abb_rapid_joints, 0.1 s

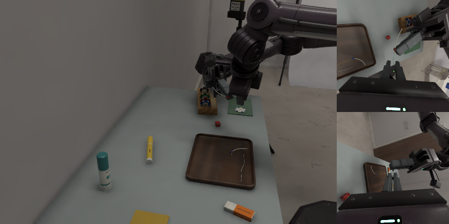R joints 83 2 -110 35 33 80 -151, 583 140 134, -43 89 -17, 11 23 97, 4. L joints 120 45 -115 85 -66 47 -54, 546 169 136, -5 -53 -85, -22 -82 53, 13. Torso joints 574. Camera 591 947 462, 19 -87 -44, -98 -22 0
T_ROB_R: MoveAbsJ [83.3,2.4,-109.9,34.8,32.7,80.0,-151.5], vmax, fine, tool0;
T_ROB_R: g_MoveTo 4.1;
T_ROB_L: MoveAbsJ [119.8,45.1,-115.0,85.1,-65.7,46.7,-54.4], vmax, fine, tool0;
T_ROB_L: g_MoveTo 12.7;
Set_torso [573.6];

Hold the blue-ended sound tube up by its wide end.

T_ROB_R: g_MoveTo 5.4;
T_ROB_L: MoveAbsJ [121.9,43.6,-115.6,84.0,-68.5,46.7,-53.9], vmax, fine, tool0;
